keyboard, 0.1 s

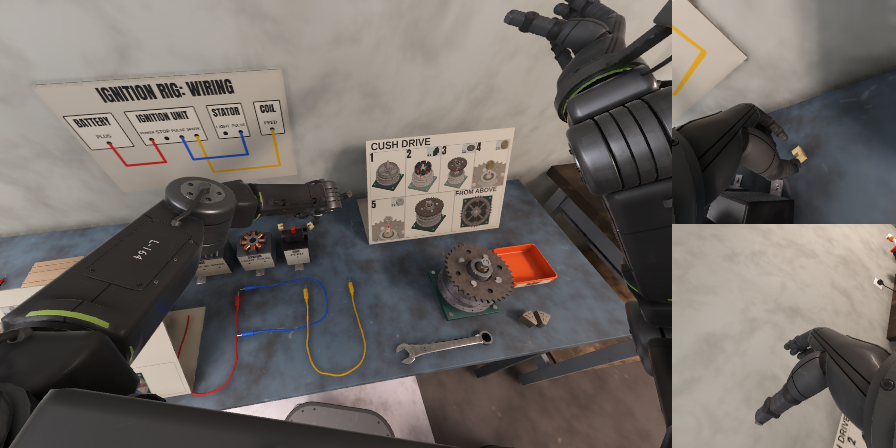R 239 88 385, -51 -17 84, 86 -4 51, 81, tips 13 -10 103, 18 89 104, 3 90 105, -11 90 102, -24 88 86. L -79 629 518, 0 100 0, 65 0 -76, 17, tips 13 -19 104, 13 -61 106, 5 -36 62, -9 -34 55, -18 -33 50. Base. Camera 675, 0 78 62, 100 0 0

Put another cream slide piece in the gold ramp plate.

L> f5
